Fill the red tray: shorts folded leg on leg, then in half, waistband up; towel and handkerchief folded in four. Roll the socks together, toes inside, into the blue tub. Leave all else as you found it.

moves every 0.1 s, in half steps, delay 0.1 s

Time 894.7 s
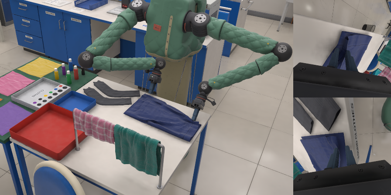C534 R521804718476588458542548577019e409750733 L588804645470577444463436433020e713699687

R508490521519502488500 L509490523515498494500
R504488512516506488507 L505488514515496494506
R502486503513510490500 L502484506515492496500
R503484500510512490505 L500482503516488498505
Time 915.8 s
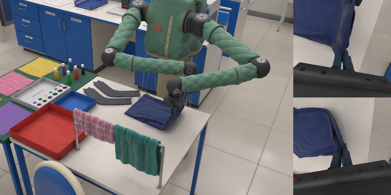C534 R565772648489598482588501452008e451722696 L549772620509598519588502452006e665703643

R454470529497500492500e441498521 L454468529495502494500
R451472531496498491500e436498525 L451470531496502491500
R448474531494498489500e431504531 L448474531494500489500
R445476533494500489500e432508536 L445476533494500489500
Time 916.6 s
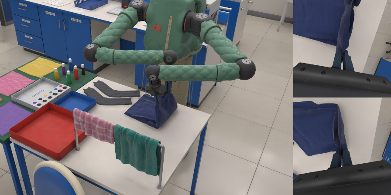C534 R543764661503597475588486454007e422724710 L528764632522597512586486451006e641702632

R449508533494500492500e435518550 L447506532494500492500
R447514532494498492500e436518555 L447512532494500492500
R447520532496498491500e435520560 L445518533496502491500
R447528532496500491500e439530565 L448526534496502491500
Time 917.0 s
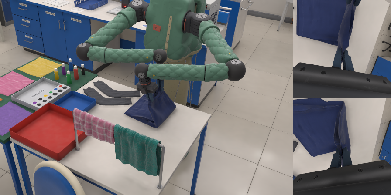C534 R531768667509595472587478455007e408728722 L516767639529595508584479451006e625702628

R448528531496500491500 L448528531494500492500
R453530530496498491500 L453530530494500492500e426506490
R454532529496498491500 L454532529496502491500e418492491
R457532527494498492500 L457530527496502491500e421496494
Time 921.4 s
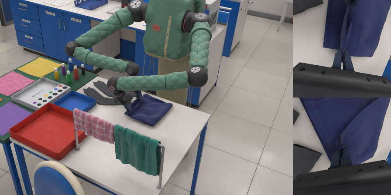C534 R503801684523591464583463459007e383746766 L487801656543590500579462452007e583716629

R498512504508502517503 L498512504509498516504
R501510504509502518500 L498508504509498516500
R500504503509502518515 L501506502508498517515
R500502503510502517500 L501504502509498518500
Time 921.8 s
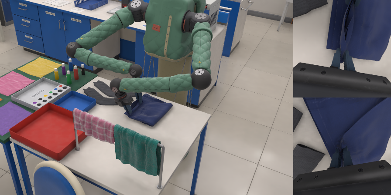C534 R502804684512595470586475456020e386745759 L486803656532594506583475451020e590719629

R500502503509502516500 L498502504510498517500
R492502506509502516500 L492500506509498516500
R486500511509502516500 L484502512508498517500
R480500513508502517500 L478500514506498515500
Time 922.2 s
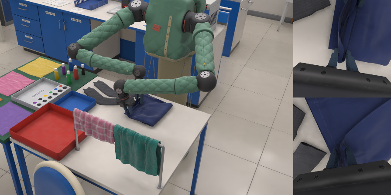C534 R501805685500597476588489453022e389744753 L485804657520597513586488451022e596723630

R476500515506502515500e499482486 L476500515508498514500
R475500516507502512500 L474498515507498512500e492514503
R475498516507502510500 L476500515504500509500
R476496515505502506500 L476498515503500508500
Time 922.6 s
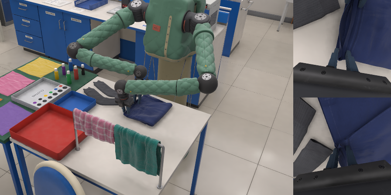C534 R496805688490598481588500452022e388740751 L480805660511598518588499452022e596725630

R476498515502500506500 L476498515502500506500
R481498514502500506500 L480496513502500506500
R486498511 L486496511
R490496507 L492494506501498502500
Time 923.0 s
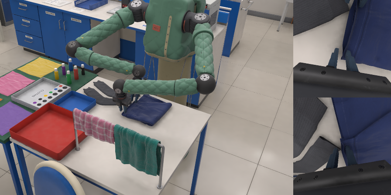C534 R491805690486598484587505451022e386739753 L476805662506598520588504452022e594727631

R495490504501500502500 L494488505
R498482504 L498482504501500502500
R500476503 L500476503
R500474503 L500472503
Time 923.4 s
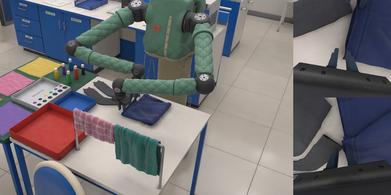C534 R490803691485598484587505451022e386738754 L474803663506598521588505452022e594726630

R500472503 L500472503
R501478502 L501480502
R501484502e499488496 L501486502
R501492502 L501492502
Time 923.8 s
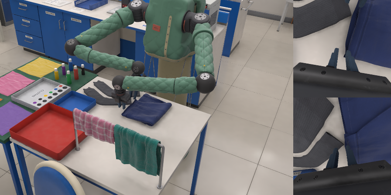C534 R490798691485598484587505451022e385735753 L474798663506598521588505452022e594724630

hold
R501498502
hold
hold
L501496502
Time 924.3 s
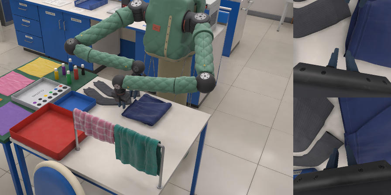C534 R490797691485598484587505451022e385735753 L474798663506598521588505452022e594724630

R506494501500500500503 L506492501500500500504
R514488499503500500500 L513486498498500501500
R526480495504500502510 L522478493498500504511
R538472494506502501500 L534472489498500507500e539484496
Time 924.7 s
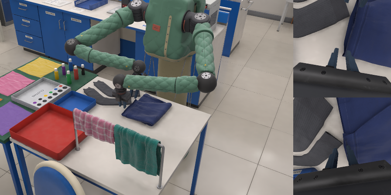C534 R493795690485598486587507451032e387735750 L477795662504598520588506452033e597723630

R552474493507502502506 L545474484499500508506
R564484492510500503500 L557482480499500508500
R572492494510500503505e558512434 L565492477497498510505
R576496496510502503500e564514435 L567496476497498510500
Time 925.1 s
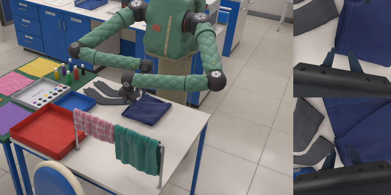C534 R505792689483598492587511451043e397736737 L488792658498598518587511453044e613720629

R580498498510500503505e566496428 L567498476497500510505
R579498499510500503500e566472424 L565498474497500510500
R580496500508502501505e567458423 L565498474496498508505
R579496499508502501500e571458428 L565496474496498508500
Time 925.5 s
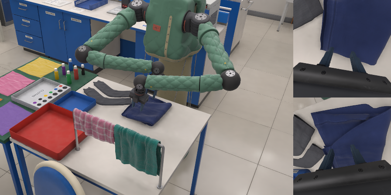C534 R522792688481598499586516451053e412732720 L502792651490598516587516453054e632718632

R575498497510500503505e570480440 L564496475497500510504
R572496494510500503500e571502452 L561496475497500510500
R566502491508502501500e565494457 L558500477496498508500
R558508487508502501500e563468454 L553506478498498507500
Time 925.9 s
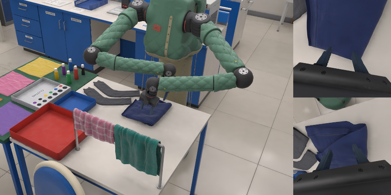C534 R538792685479598506585522452058e428728708 L516792645484598514586521453058e649717637

R549518486507500500500e554482465 L547520480498500507500
R541530485504500499500e546512481 L540534483496500505500
R530538490504500499500 L530536487497500502503
R521530495 L518528491498500501500
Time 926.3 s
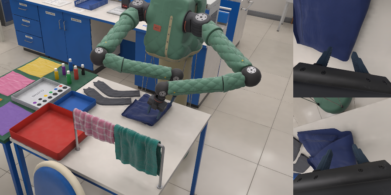C534 R547799682478597511585524453058e438728703 L525798641480597512585524453058e658717642

R512518496 L512518496498500501500
L504506502
hold
hold
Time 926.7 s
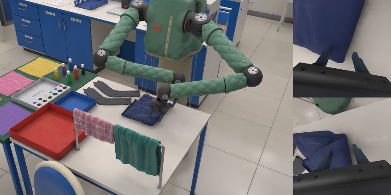C534 R549801681479597511585524453058e440730702 L526801640479597512585524453061e660718643

hold
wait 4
R496498505 L497496502
L495496504
hold
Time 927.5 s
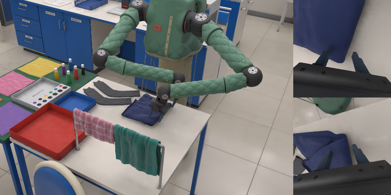C534 R549801682479597511585524453058e439730703 L526801640479597512585524453061e659718643

hold
hold
R497502500 L500504503
R496508498 L497510502
R493512498 L495512504
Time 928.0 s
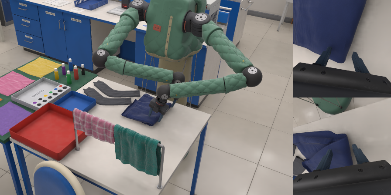C534 R548802681479597511585524453058e439730703 L526802640479597512585524453061e659719642

R493510498 L495512504
R493510498 L495512504
R495510496 L495512504
R495510496 L497512502
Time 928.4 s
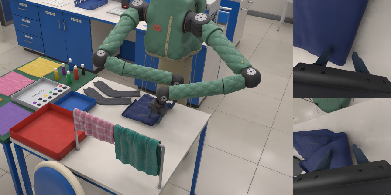C534 R547805680479597511585524453058e438731703 L525805641479597512585524453061e658721642

R495510496 L496510501
L496506501
R498500501
hold
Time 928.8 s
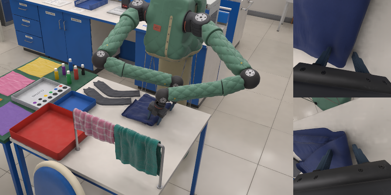C534 R546807679479597511585524453058e438732704 L524808640479597512585524453061e657722642

hold
R500498503
R498500504 L500500503
R498504504 L498502504
R498504504 L498504504
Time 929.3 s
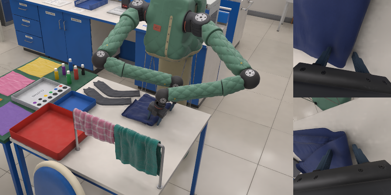C534 R546808679479597511585524453058e438732704 L524808640479597511585524453061e657722642

R498504504500500500503
R498504504500500500503
R498504504501500502503
R498504504501500502503 L498502504
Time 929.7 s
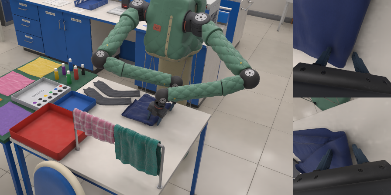C534 R546808679479597511585523453060e438732704 L524808640480597511585523453061e657722642

R500504503501500502494 L498502504501500502494
L496502505
R497504502501500502490 L495502506501500502488
R494502505
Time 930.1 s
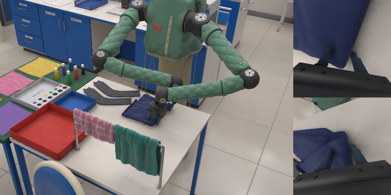C534 R546808679479597512585524453049e438733704 L524808641480597512585524453049e656722642

R494500505500500500495 L494500505500500500493
R494500505
R494500505501500502492 L494498505498500501494
R495500506 L496500505
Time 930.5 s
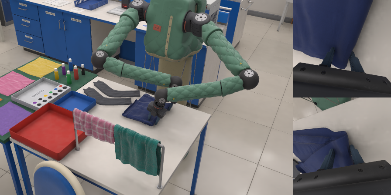C534 R545808680479597512585524453036e437733705 L523808641479597511585524453037e656722642

R496500505498500501495 L496500505500500500494
R496502505 L496500505
R496500505500500500494 L496500505500500500495
L496500505
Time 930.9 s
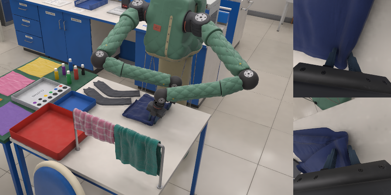C534 R545809680479597511585524453027e436733705 L522808642479597511585524453028e655723642

R495500504500500500493 L495502504500500500492
R495502504 L495502504
R495502506500500500494 L496502505500500500493
hold
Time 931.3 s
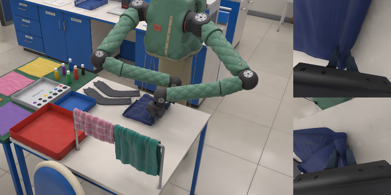C534 R544809681479597511585524453017e436733705 L521808642479597512585524453018e655723641

R496502505500500500492 L497502502500500500491
R495502504 L495502504499500498491
R494504505500500500493
L496502505
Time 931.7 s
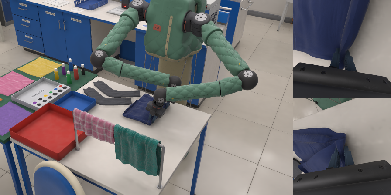C534 R543808681479597511585524453012e435733706 L521808642479597511585524453014e654723641

R496502505500500500494 L496502505500500500493
R495502506500500500494
R495502506500500500494 L498504504500500500494
L497502502500500500494
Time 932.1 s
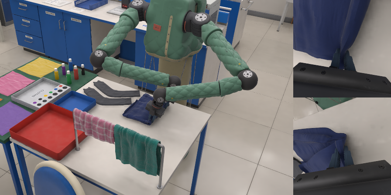C534 R543808681478597511585524453012e435733706 L520808642479597512585524453012e654723641

L498502504499500498494
hold
L500504503
hold
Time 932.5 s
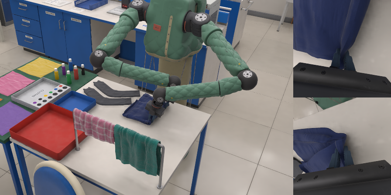C534 R543808681478597511585524453012e435733706 L520808643479597511585524453012e654723641

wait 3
R498494504 L500496503
R498486507 L500488503
R495474506502502499500 L497476502502500499500
R493462508 L497464502
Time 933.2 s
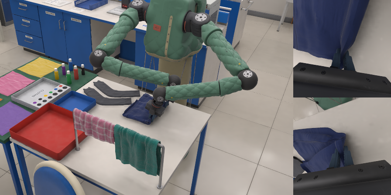C534 R542805682479597512585524453012e434732706 L520805643479597512585524453009e654723641

R489452508500500497500 L494452505499500498495
R486446511 L489446508499500498495
R482444513499500498500 L483444510499500498495
R480444513499500498500 L478444511
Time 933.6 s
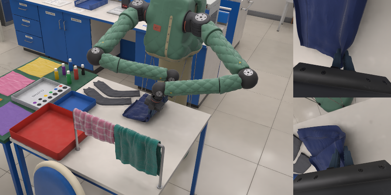C534 R539795683480597512585523453012e429727707 L518796644480597512585523453009e653719640

R477446512499500498500e472470506 L474444512499500498500e468482484
R475448513499500498500e473472507 L470446513
R474450512e470474510 L471448511498500497500
R474448512499500498500e471474511 L474448512
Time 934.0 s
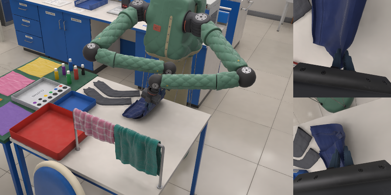C534 R534784685481598511585521453012e423720709 L512785646481598511586522453009e647715636

R477448512499498498500 L476446511499498498500
R476448511500496497500 L479446508499496498500
R476446508500494497500 L484446505499494498500
R475444506499494498500e475440506 L481444502499492498500
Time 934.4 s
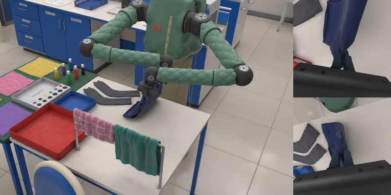C534 R529773687483598510587520455012e416714711 L508774647482598509587520455009e643711634

R475446506499494498500e475414503 L481446502500492497500
R474446505499492498500e473432510 L480444500499494498500
R470446503500492497500 L482444499499492498500
R470448503502492499500 L482446496499492498500
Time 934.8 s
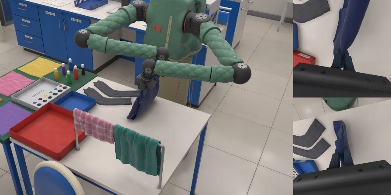C534 R523762687484598508590518460012e410700714 L504762647483598508590519460009e638707632

R470452503500492500500 L482452496499492498500
R468456501499492498500 L481456494499492498500
R464458502499488498500 L482458493499488498500e471480491
R461460501500484500500 L482460493499484498500
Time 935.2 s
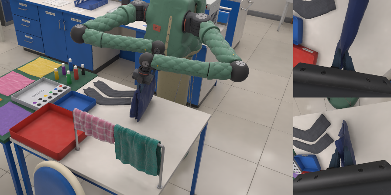C534 R516753687484599506593517466012e404694718 L500753645484598506593517466009e634703630

R458464501500482500500 L482462493500482500500
R454468499500480500500 L482466493500480500500
R452468496500480500500 L483468490500478500500
R449472495500480500500 L482472489500478500500
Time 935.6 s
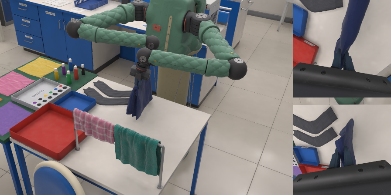C534 R506747686484599504596517480012e397689725 L496747643483598504596517480008e631699629

R452476496500482500500 L483474488500482500500
R460480497500484500500 L486480491499486498500
R469484498500488500500 L491484494499488498500
R480490500498492501500 L495488496498492501500
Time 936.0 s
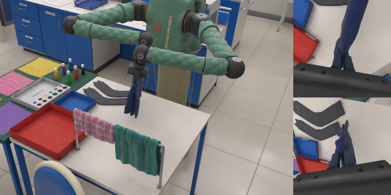C534 R497743685484599502598517491011e391687732 L493743640484599502598517491008e628698629

R488494501 L497492500498494501500
L498496501500498500500
hold
hold
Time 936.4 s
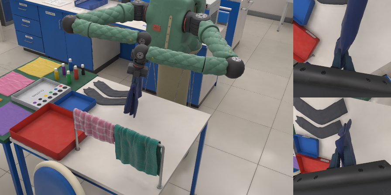C534 R496742685483599501598517493011e390686733 L493742640483599501598517493008e627698629

hold
hold
hold
hold
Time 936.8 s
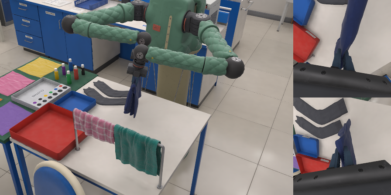C534 R496742685483599501598517493011e390686733 L493742640483599501598517493008e627698628

hold
hold
L500496503
hold
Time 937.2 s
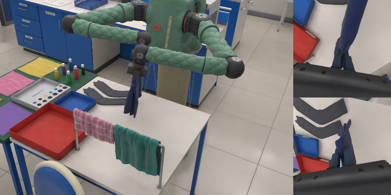C534 R496742685483599501598517493011e390686733 L493742640483599501598517493008e627698628

hold
hold
hold
hold
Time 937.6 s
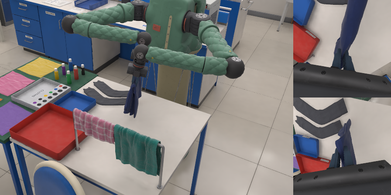C534 R496742685483599501598517493011e390686733 L493742640483599501598517493008e627698629

hold
hold
hold
hold
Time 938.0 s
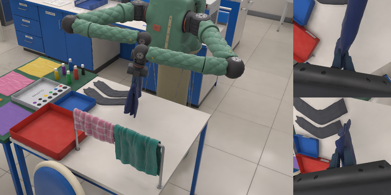C534 R496742685483599501598517493011e390686733 L493742640483599501598517493008e627698629

hold
hold
hold
hold
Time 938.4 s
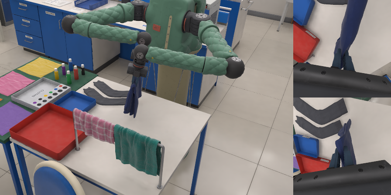C534 R496742685483599501598517493011e390686733 L493742640483599501598517493008e627698629

hold
hold
hold
hold
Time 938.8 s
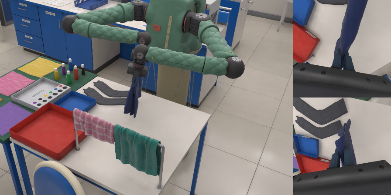C534 R496742685483599501598517493011e390686733 L493742640483599501598517493008e627698629

hold
hold
hold
hold
hold
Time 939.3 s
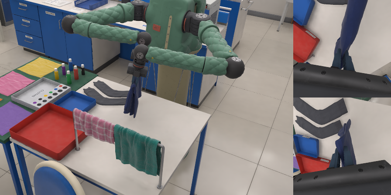C534 R496742685483599501598517493011e390686733 L493742640483599501598517493008e627698629

hold
B502500500
B505501500
B510503500
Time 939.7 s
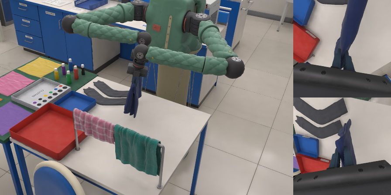C534 R496742684483599501598517493011e390686732 L493742639483599501598517493008e627698628

B516504500
R500498500 B521505501
B524506501
B526506501
